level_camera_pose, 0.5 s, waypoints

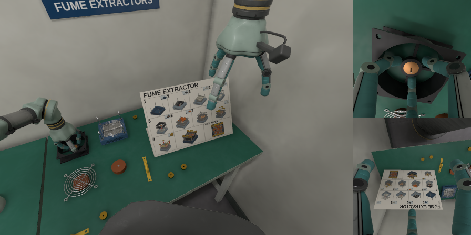R 127 217 325, 0 100 0, -99 0 17, 142, tips 0 -82 147, 71 41 147, -71 41 147. L -488 632 448, 0 100 0, 33 0 94, 44, tips 0 30 147, 26 -15 147, -26 -15 146. Base. Head 9 44. Camera 649, 0 70 72, 100 0 0
R532554331500600500401500517142t500500500i500500500m500500500 L378658362500600500533500594044t500500500i500500500m500500500 B500500500 E500500

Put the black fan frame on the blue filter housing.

L378659362500600500533500594035t500495500i496502500m504503500
